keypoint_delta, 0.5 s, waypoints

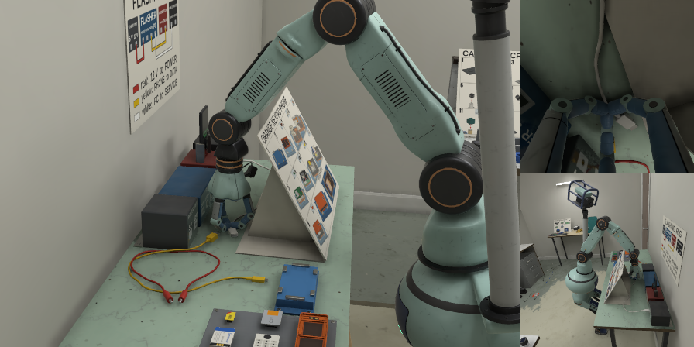R -58 675 1395, -1 100 2, 45 2 -89, 0, tips 0 -6 131, 7 5 131, -5 3 131. Base. Camera 1472, 1 36 93, 100 -2 0

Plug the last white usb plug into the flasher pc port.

R500489500497501506503501494t500513490i482489484m517490484 B500500500
